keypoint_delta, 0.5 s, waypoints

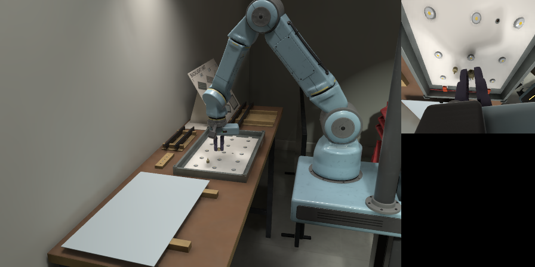R 45 523 1242, -1 100 1, 100 1 0, 11. Base. Camera 583, -1 35 94, 100 3 0

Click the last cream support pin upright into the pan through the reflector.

R547532527508500506496500490 B500500500
